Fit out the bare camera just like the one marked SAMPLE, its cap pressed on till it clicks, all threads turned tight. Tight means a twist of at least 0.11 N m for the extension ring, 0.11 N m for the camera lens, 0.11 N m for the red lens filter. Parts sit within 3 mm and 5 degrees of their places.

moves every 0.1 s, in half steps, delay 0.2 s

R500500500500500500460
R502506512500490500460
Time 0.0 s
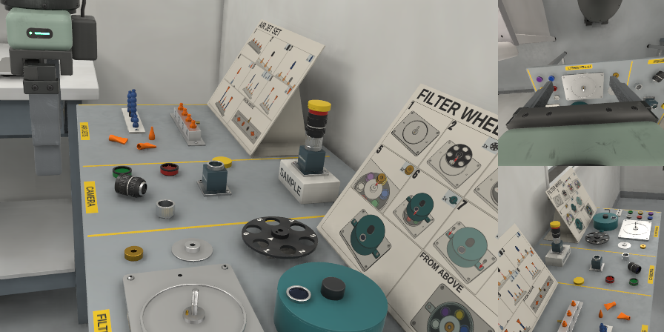C523 R454548362500600500467500595110e368468378

R508518530500476500463
R512534554500458500500
R516548577500438500500
R520556594500424500500
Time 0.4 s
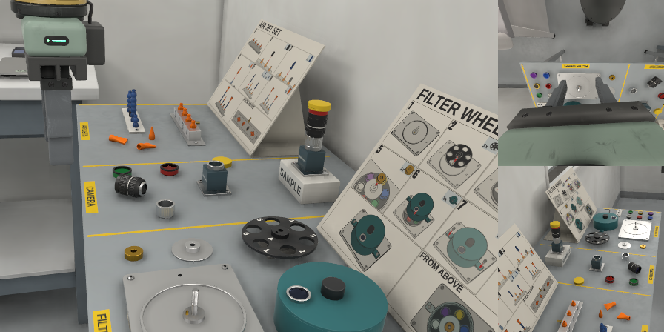C523 R456553371500600500445500584055e369469379

R523560601500420500500
R522562603500418500500
R522564603500416500500
R522564603500418498500
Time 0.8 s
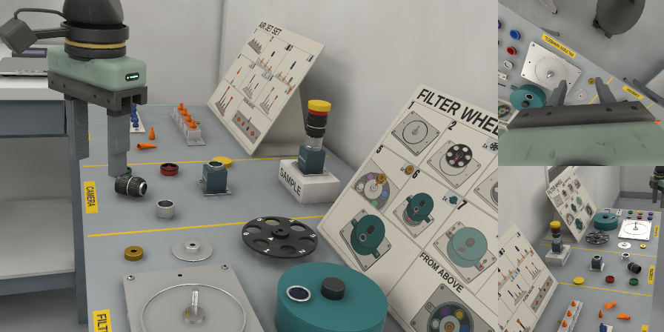C523 R461567393499600499406500535055e378471381

R524562605502418498500
R522560605502416500500
R522562603500418500500
R523562601500420498500
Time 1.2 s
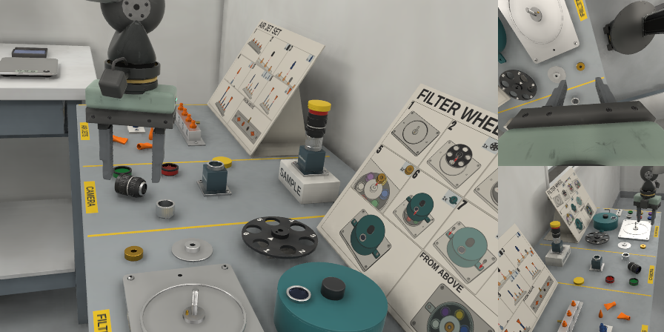C523 R466581417499600500404499471055e392477385

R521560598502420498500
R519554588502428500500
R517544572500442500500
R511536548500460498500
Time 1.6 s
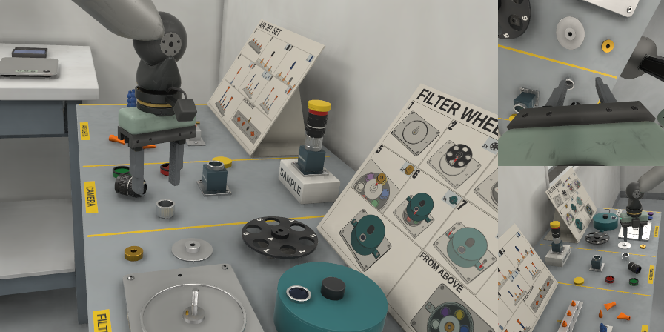C523 R470594437499600500436499424055e407486391

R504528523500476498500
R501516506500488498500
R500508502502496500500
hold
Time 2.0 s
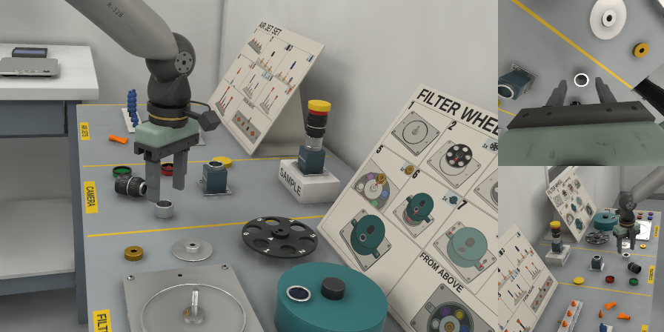C523 R471599442500600500449500414055e412491394

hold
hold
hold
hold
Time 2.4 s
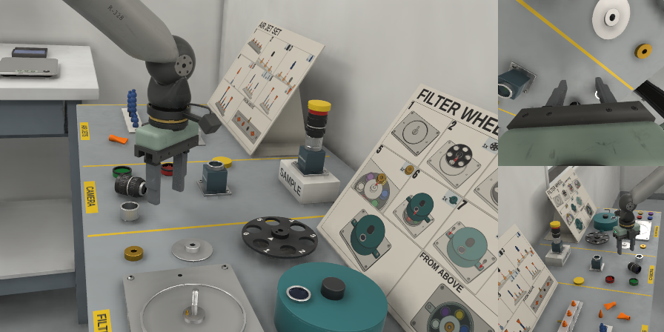C523 R471599442500600500450500414055e413491394

R513486492
R527470484
R540454476
R549444473
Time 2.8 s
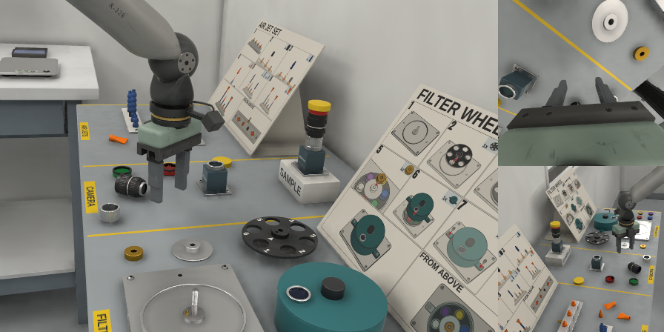C523 R474596441500600500449500414055e413491393

R547446473
R538456476
R527468484
R518482491
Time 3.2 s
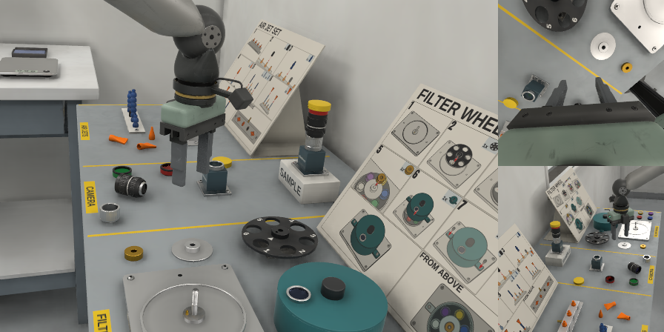C523 R484584435500600500449500414055e413492389

R509492497
R502496498
hold
hold
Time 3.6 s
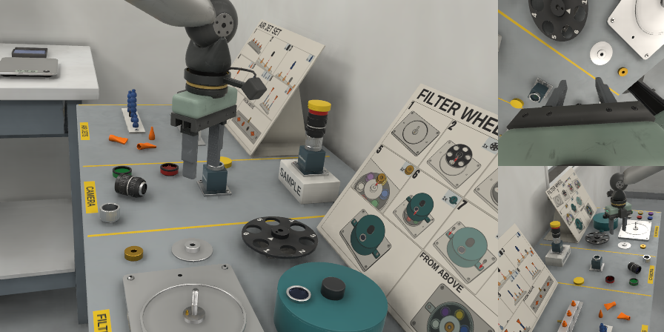C523 R486582433500600500449500414055e414492389

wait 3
R480510501500498500500
R457520503500494500500
R433532504500492500500
R413542502500490500500
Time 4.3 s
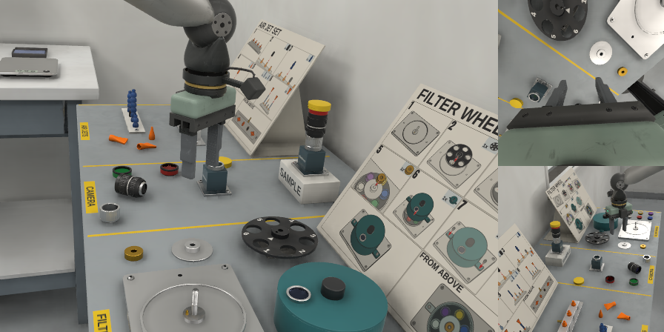C523 R483583434500600500450500413055e412490388

R400546503500488500500
R402544505500488500500
R414538505500490500500
R431532503500492500500
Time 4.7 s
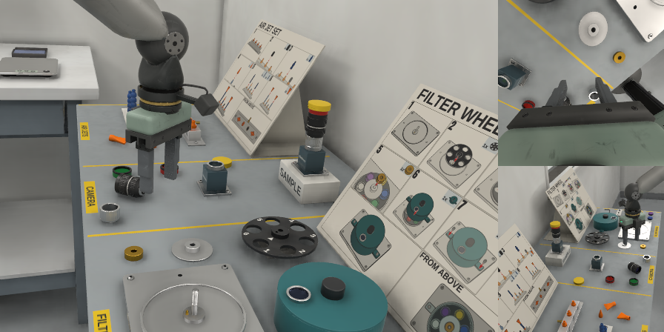C523 R464593434500600500458500409055e403483388

R453522501
R473512502500498502500
R488506502
hold
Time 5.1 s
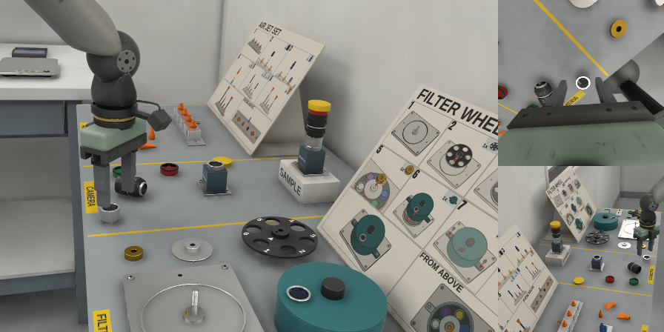C523 R450599435500600500462500407055e399481389

R498500500
hold
hold
hold
hold
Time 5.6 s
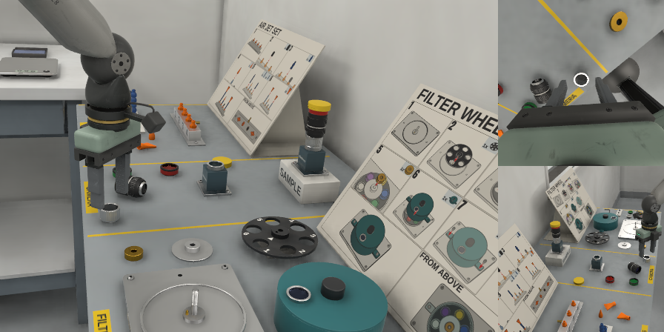C523 R449599435500600500462500407055e399481389

R500518498
R498534498
R498536500
R498528500
R500514500
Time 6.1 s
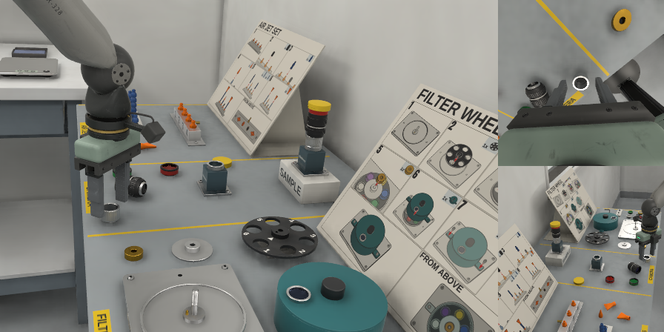C523 R449605435499600500462500407055e402483390

R500504502
hold
hold
R500500498500500500460
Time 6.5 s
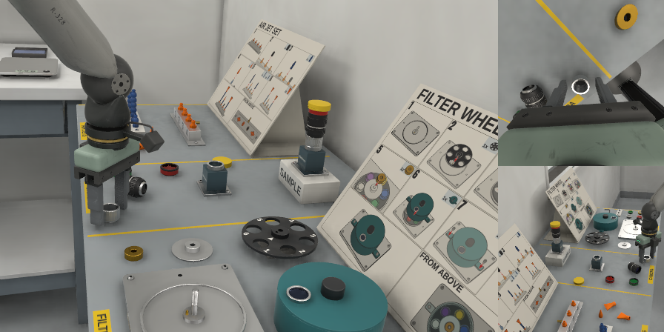C523 R449607435500600500463500407055e403484390

R500500498500500500460
R500500500500500500460
R500500500500500500469
R500496500500498500500
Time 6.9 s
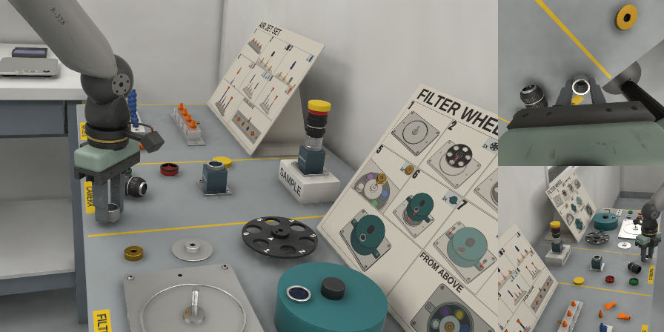C523 R449607435500600500463500407031e403484390

R502478502500490500500
R507458507500480500500
R527448524500466500500
R550450544500454500500
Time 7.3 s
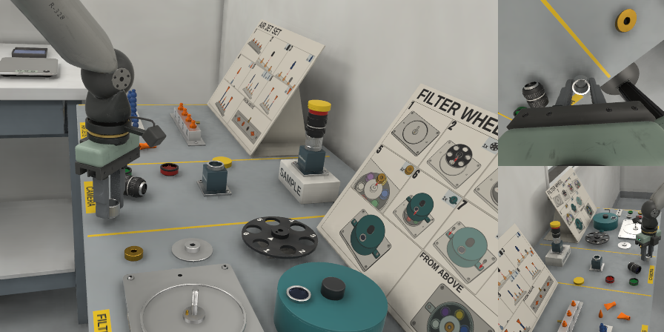C523 R449602436500600500470500405031e401482389

R571464562500448500500
R582478574500446500500
R587484580500444500500
R589482579500444498500
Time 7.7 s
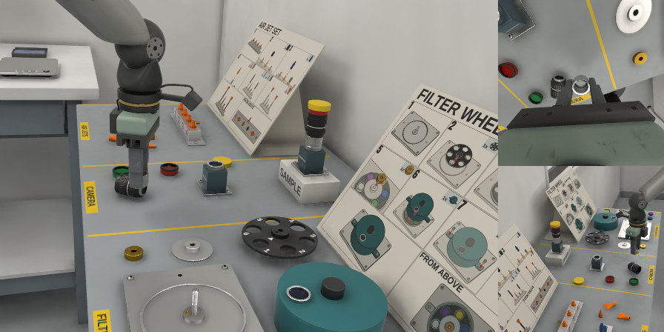C523 R464593448499600500509500400031e411489391

R585482576500446498500
R580484573502450498500
R567488561502458498500
R553492547500466498500
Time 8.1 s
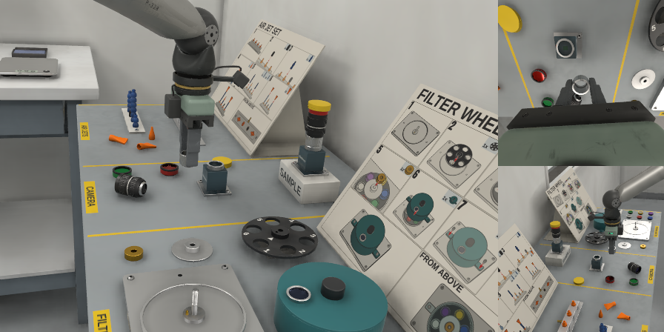C523 R484589467499600500552500414031e424506401

R532502529500476498500
R514512512500486498500
R506510503
R502504502500498500500
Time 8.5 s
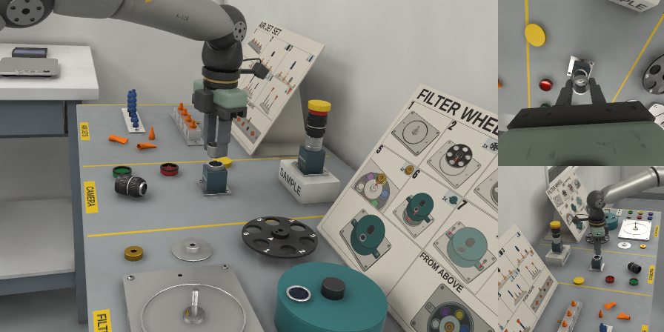C523 R490590472500600500565500424031e429516408

R500502500
hold
hold
hold
hold
